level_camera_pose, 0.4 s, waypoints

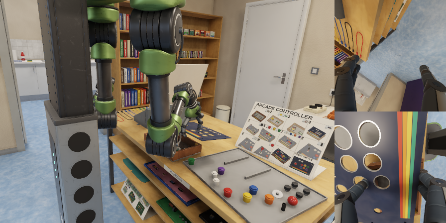R 141 425 1032, -2 100 -2, -85 -3 -53, 77, tips 0 -49 145, 12 46 146, -12 45 146. L -425 425 1325, -17 83 52, -50 39 -78, 126, tips 0 75 145, 12 -74 147, -12 -74 147. Base. Camera 1366, 1 29 96, 100 -4 0
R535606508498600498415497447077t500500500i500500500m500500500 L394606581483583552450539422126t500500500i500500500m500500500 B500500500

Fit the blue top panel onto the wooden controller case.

R510612522497600498417496444062t500529496i500480500m500480499
